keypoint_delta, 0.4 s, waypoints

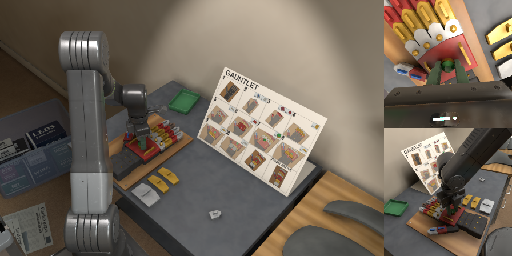R -188 1004 980, -1 100 0, 36 0 -93, 27. Base. Camera 1057, 0 69 73, 100 0 0

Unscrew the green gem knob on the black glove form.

R500500500497499463502499538 B500500500
